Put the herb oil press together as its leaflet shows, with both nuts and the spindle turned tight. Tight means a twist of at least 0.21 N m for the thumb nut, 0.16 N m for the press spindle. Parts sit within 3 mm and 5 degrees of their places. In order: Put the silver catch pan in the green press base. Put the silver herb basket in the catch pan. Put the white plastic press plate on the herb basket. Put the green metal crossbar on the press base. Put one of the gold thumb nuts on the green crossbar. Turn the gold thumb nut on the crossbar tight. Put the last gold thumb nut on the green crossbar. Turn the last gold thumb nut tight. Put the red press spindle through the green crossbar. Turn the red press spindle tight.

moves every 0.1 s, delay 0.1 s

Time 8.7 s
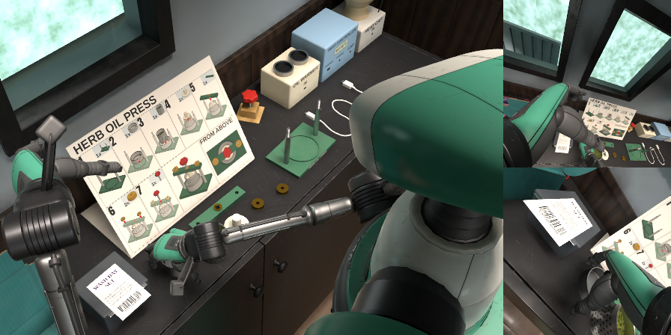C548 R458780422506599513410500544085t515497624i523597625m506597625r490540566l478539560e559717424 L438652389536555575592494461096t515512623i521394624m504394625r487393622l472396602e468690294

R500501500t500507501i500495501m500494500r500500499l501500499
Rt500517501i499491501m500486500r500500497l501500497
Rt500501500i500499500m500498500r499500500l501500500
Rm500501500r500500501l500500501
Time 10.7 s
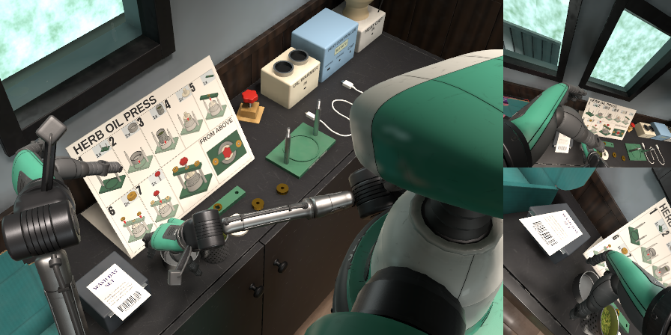C548 R458768422506599513410500544096t515488623i524602626m506606626r490540566l479539560e560716427 L438652389536555575592494461096t515512623i521394624m504394625r487393622l472396602e468690294

R500499500
hold
hold
hold
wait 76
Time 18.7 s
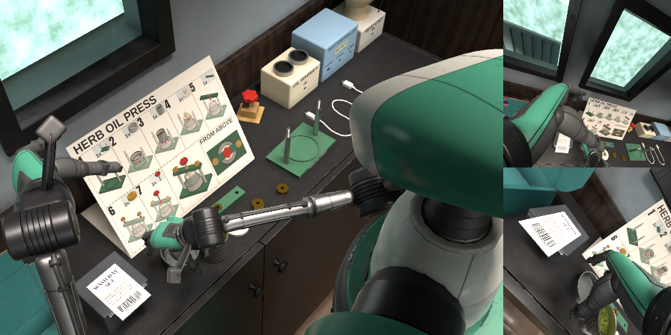C548 R458768422506599512410500545096t515488623i524604625m506606626r490540566l479539560e559716427 L438652389536555575592494461096t515512623i521394624m504394625r487393622l472396602e468690294

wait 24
R501500509500502500500
R502499518500504500500
R503499526500507500500
R503499527500508500500
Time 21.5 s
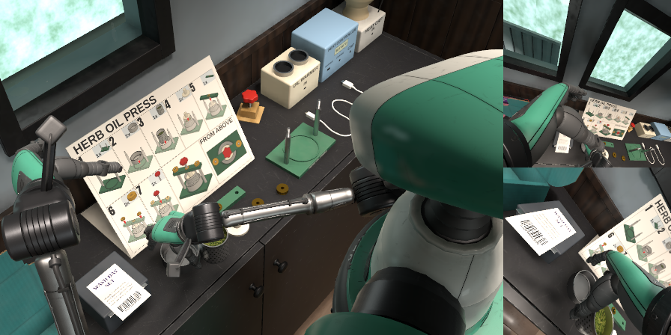C548 R458768428507599512413500549096t515488623i524604625m506606626r490540566l479539560e560716428 L438652389536555575592494461096t515512623i521394624m504394625r487393622l472396602e468690294

R502499522500506500500
R502499514500504500500
R501500508
R501500504
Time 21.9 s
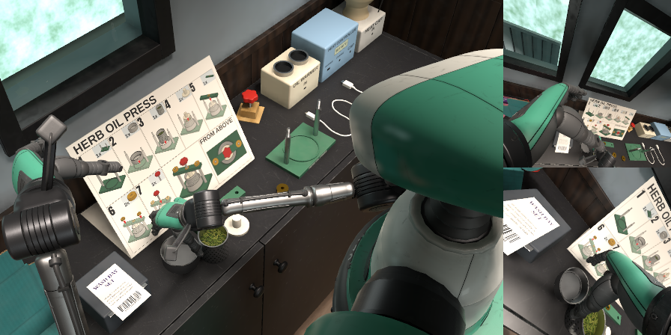C548 R459768435507599511416500555096t515488623i524604625m506606626r490540566l479539560e560715430 L438652389536555575592494461096t515512623i521394624m504394625r487393622l472396602e468690294

R500500502500501500500
hold
hold
hold
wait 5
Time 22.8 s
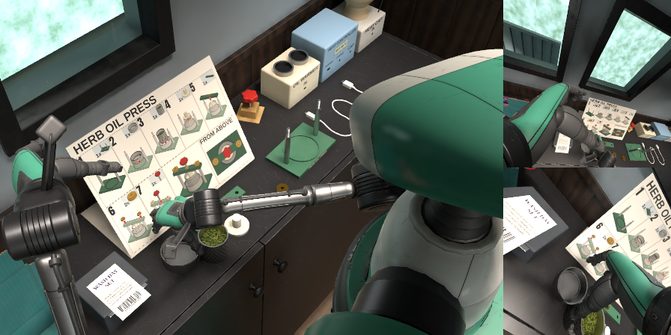C548 R459768435507599511417500556096t515488623i524604625m506606626r490540566l479539560e560715430 L438652389536555575592494461096t515512623i521394624m504394625r487393622l472396602e468690294

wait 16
R500509500
R500518500500499500500
R500524499
R500523499t500508502i500497501m500497500
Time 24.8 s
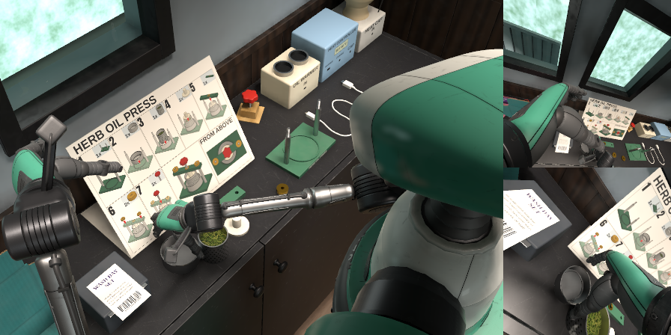C548 R459774435508599511416500555096t515488623i524604625m506606626r490540566l479539560e560716428 L438652389536555575592494461096t515512623i521394624m504394625r487393622l472396602e468690294

R501519500t500511502i500492501m500492500
R501513501i500490500m500489500
R500508500t500505500i500494499m500496500
Rt500499500i500507498m500495500
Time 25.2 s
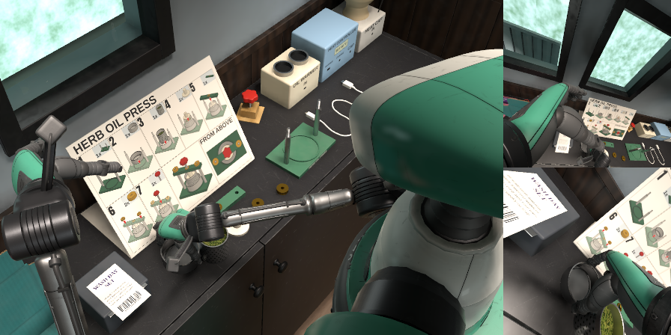C548 R459780435508599511416500555085t515496624i524595626m506597626r490540566l479539560e559716427 L438652389536555575592494461096t515512623i521394624m504394625r487393622l472396602e468690294

R500502500t500511502i500502501r500500499l500500499
Rt501522502i499493502m500491500r500500497l500500497
R500500500t501532500i499485503m500486499l501500497
Rm500485499r500500497
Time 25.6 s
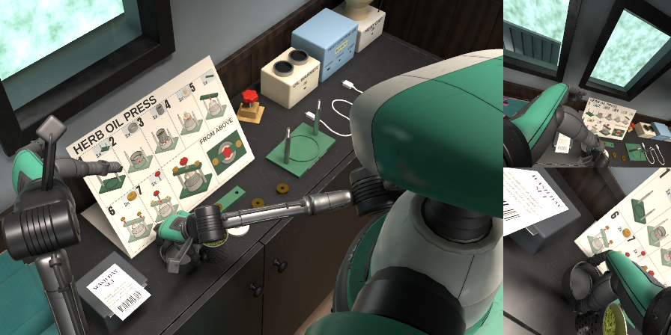C548 R459780435507599511416500555082t515500625i524598627m506596625r490540564l479539557e559716427 L438652389536555575592494461096t515512623i521394624m504394625r487393622l472396602e468690294

Rm500484499r500500497l501501498
Rr500500497l501500498
R500498500r500500497l500500498
R500489500r500500497l500500498
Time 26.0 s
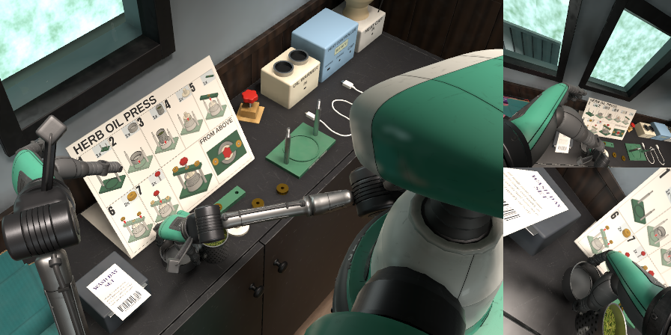C548 R459780435507599511416500555082t515500625i524598627m506596625r490540560l479539555e559716427 L438652389536555575592494461096t515512623i521394624m504394625r487393622l472396602e468690294

R500478500
R500465500t501528499r500501498l500501498
R500458500e501495511
R501454501
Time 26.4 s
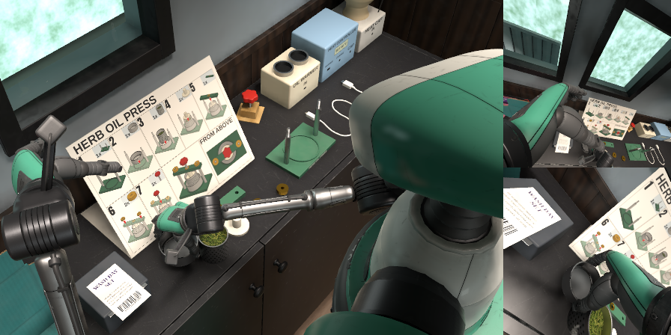C548 R459768435507599511416500555082t515500625i524598627m506596625r491541558l479540552e561716430 L438652389536555575592494461096t515512623i521394624m504394625r487393622l472396602e468690294

R505456503r499501499l500501499
R521470513
R537486523500501499500
R549497529500502499500r500501499
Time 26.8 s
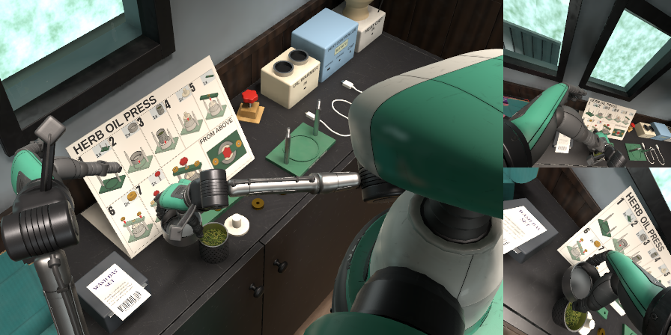C548 R467756440508599511417500555082t515500625i524598627m506596625r490542557l478541551e568714435 L438653389536555575592493461096t515512623i521394624m504394625r487393622l472396602e468690294

R551499531
R551500531500501500500e551485522
R550500531500501500500e551479522
R550500530500502500500e550474520
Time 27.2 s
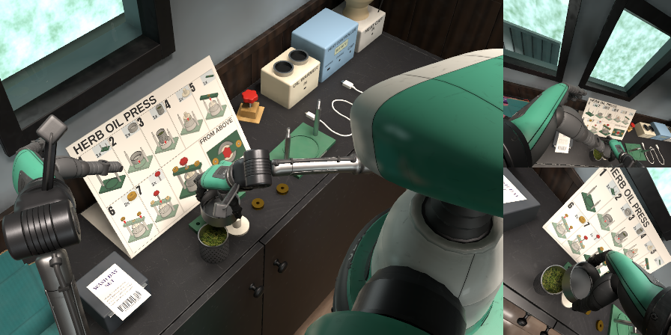C548 R488755452507599511418500557082t515500625i524598627m506596625r490542556l478541551e589708444 L438652389536555575592494461096t515512623i521394624m504394625r487393622l472396602e468690294

R551500530
R551499530500502499500
R551499531
R551499531501502500500
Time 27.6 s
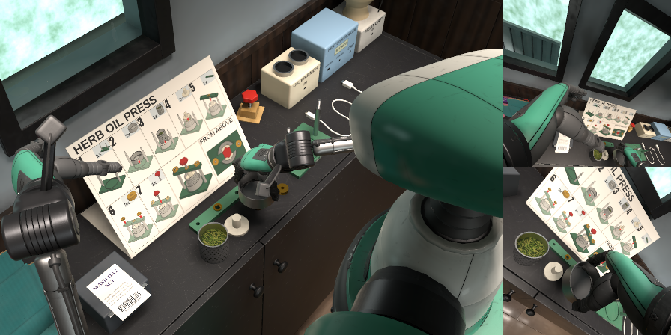C548 R508755464508599511419500559082t515500625i524598627m506596625r490542556l478541551e609694451 L438652389536555575592494461096t515512623i521394624m504394625r487393622l472396602e468690294

R551500531
R550501531500501499500
R548502532500501499500
R544506536500502499500e528489481
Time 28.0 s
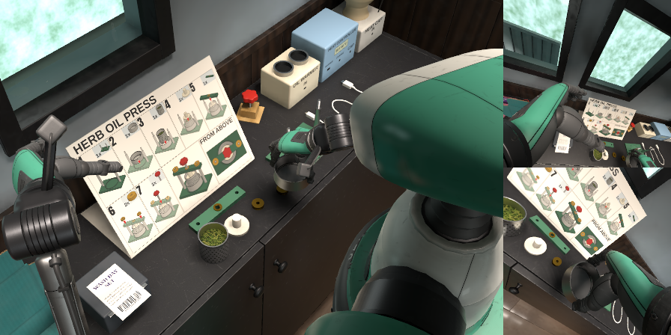C548 R528756477508599511419500559082t515500625i524598627m506596625r490542556l478541551e623676452 L438652389536555575592494461096t515512623i521394624m504394625r487393622l472396602e468690294

R540511542e521507476
R531518546501502499500e508511486
R522523548501502500500e495505503
R512524546e485500515
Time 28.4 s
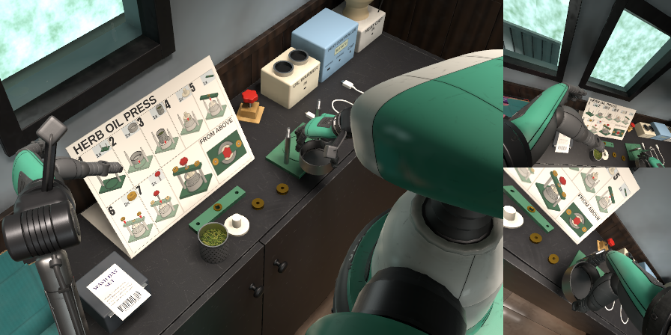C548 R541763495508599511421500561082t515500625i524598627m506596625r490542556l478541551e628678447 L438652389536555575592494461096t515512623i521394624m504394625r487393622l472396602e468690294

R507524542500501500500
R504517531
R503510519
R502504508
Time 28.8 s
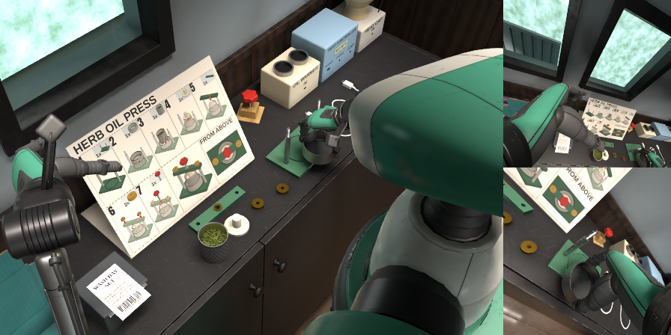C548 R543771509508599510421500562082t515500625i524598627m506596625r490542556l478541551e621677454 L438653390536556575592493461096t515512623i521394624m504394625r487393622l472396602e468690294

R501501504
hold
hold
hold
